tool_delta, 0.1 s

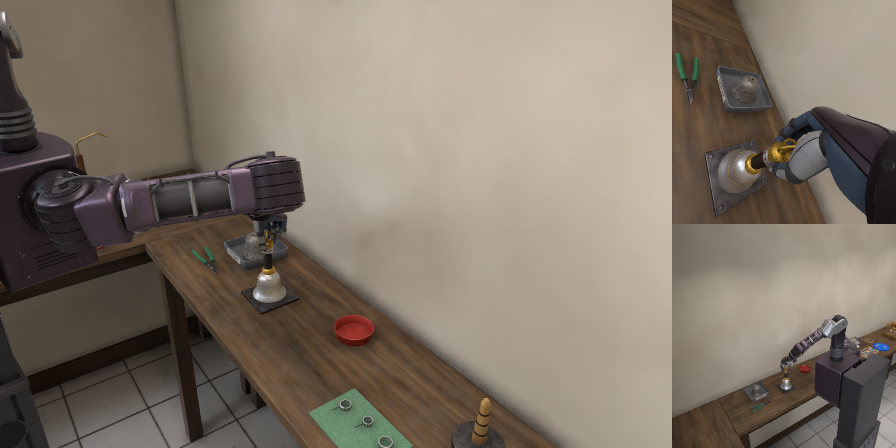R -158 611 1092, 0 100 -1, 30 1 95, 22, tips 11 21 104, 20 55 105, 5 56 104, -8 34 53, -17 33 48. Base. Camera 768, 1 46 89, 100 -1 0

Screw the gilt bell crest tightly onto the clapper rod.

R501501500499501554484t506528489i498484495m500488495r500500499l500500499 B500500500
